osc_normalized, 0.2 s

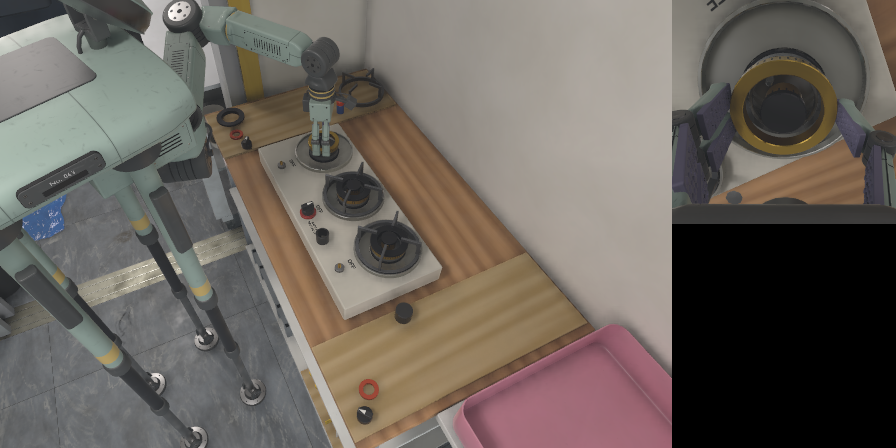R 579 -76 912, 0 0 -100, 78 63 0, 82. Base. Camera -59 -781 1763, 43 44 -79, 71 -70 -1

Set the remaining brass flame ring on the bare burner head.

[-0.005, -0.003, -0.028, 0.000, 0.000, 0.000, -0.21, 0.000, 0.000, 0.000]
